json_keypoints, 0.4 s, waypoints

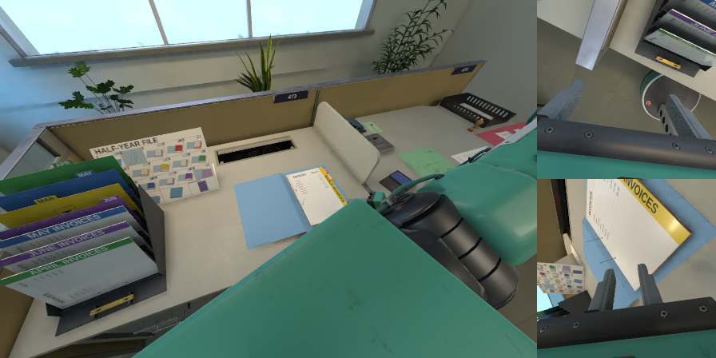R 244 -539 100, 74 29 -61, -54 -29 -79, 30. L 481 536 434, 0 0 -100, 0 -100 0, 110. Base. Head -34 50. Camera 116 -43 719, 53 -36 -77, -56 -83 0
{"right": {"points": [155.2, -573.4, 172.7, 257.5, -531.7, 119.6, 230.6, -546.3, 79.9]}, "left": {"points": [480.8, 536.5, 553.8, 480.6, 471.5, 433.8, 480.5, 601.5, 433.7]}, "base": [0.0, 0.0, 0.000], "head": [-0.593, 0.872]}

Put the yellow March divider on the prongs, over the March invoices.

{"right": {"points": [280.7, -531.7, 206.8, 370.5, -458.8, 166.1, 360.6, -486.5, 125.5]}, "left": {"points": [481.0, 536.7, 553.6, 480.9, 471.6, 433.7, 480.8, 601.6, 433.6]}, "base": [0.0, -0.1, 0.000]}
